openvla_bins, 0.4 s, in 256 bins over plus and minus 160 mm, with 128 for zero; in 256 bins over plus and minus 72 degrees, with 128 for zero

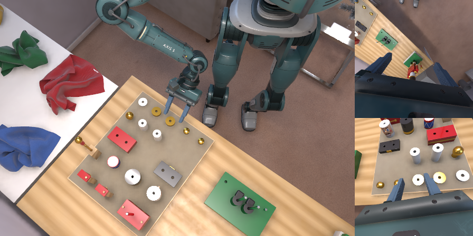R -12 -11 1005, -36 81 47, -86 -48 18, 52. L 488 36 464, 0 34 94, 99 10 -4, 110. Base. Camera 1767, 0 -34 -94

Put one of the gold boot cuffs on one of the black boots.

125 127 133 128 128 128 120 128 128 128 128 128 128 255 128 128 128
